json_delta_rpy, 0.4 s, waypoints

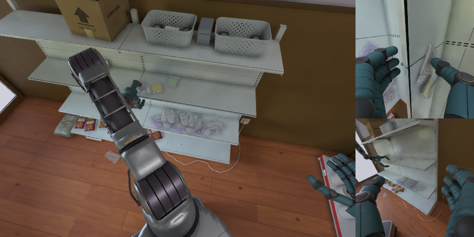R 747 -63 186, 4 100 -7, 98 -5 -17, 181, tips 0 -107 232, 37 103 235, 0 103 235, -37 103 235. L 238 1027 -22, 55 60 -58, 40 42 82, 96, tips 0 64 232, 37 -60 234, 0 -60 234, -37 -60 234. Camera 12 64 1025, 29 48 -83, 86 -51 0

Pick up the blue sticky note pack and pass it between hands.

{"right": {"position": {"x": 0.3, "y": 0.6, "z": 0.6}, "grip": 0.75, "thumb": {"thumb_x": 0.0, "thumb_y": 11.6, "thumb_z": -0.4}, "index": {"index_x": 0.0, "index_y": -20.2, "index_z": -0.6}, "middle": {"middle_x": 0.0, "middle_y": -20.2, "middle_z": -0.6}, "ring": {"ring_x": 0.0, "ring_y": -20.2, "ring_z": -0.6}}, "left": {"position": {"x": -39.3, "y": -24.4, "z": -5.8}, "rotation": {"roll": -0.2, "pitch": 0.5, "yaw": -0.1}, "grip": 0.40, "thumb": {"thumb_x": 0.0, "thumb_y": -4.5, "thumb_z": 0.0}, "index": {"index_x": 0.0, "index_y": -0.1, "index_z": -0.1}, "middle": {"middle_x": 0.0, "middle_y": -0.1, "middle_z": -0.1}, "ring": {"ring_x": 0.0, "ring_y": -0.1, "ring_z": -0.1}}}
